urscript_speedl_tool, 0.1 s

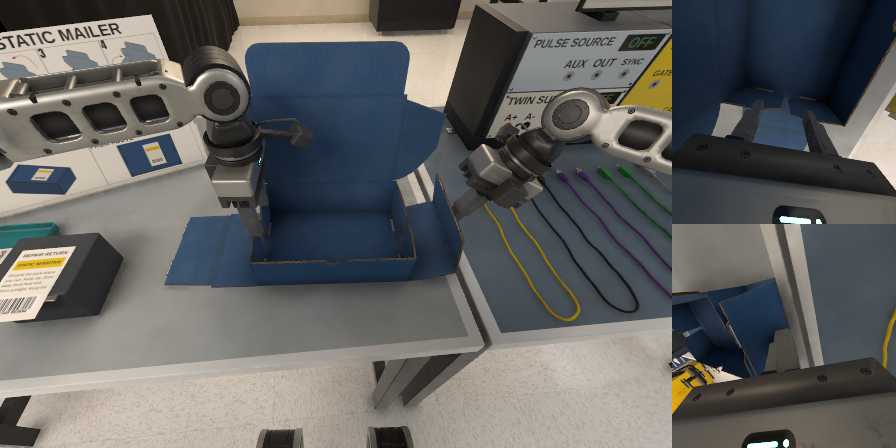R 204 374 336, -47 88 -1, 88 47 2, 0. L -127 348 317, 0 100 1, 1 1 -100, 56. Base. Head -1 50. Camera 434, 0 76 65, 100 0 0

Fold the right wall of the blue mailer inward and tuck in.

speedl(in_tool([-0.009, -0.100, -0.035, -0.70, -0.04, 0.02]), a=5) # right
rq_move(220) # right
speedl(in_tool([0.000, 0.000, 0.000, 0.00, 0.00, 0.00]), a=5) # left
rq_move(121) # left
set_base([0.000, 0.000, 0.00])
set_head([0.00, 0.00])
